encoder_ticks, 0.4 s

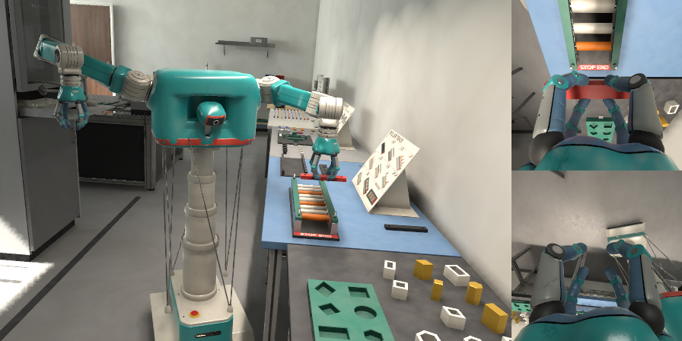R joints 66 117 -60 122 112 -86 -101, 303 -482 303, 1 -1 -100, -57 82 -1, 42, tips 0 -28 123, 28 0 123, 0 27 123, -28 0 123. L joints 78 38 -56 51 -103 96 141, 612 273 200, 0 0 -100, -42 91 0, 34, tips 0 24 121, 24 0 122, 0 -23 122, -23 0 122. Torso joints 482. Base. Camera 1729 -327 559, -91 30 -27, 30 95 6
2802,3375,1368,3431,3318,1072,897,42,0,-28,123,28,0,123,0,27,123,-28,0,123,2931,2476,1410,2629,875,3142,3652,34,0,24,121,24,0,122,0,-23,122,-23,0,122,482,0,0,2048

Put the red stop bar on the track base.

2802,3375,1368,3431,3319,1072,897,42,0,-27,123,28,0,123,0,27,123,-27,0,123,2907,2433,1393,2570,857,3085,3628,19,0,3,111,-8,1,102,2,8,103,7,1,104,482,0,0,2048
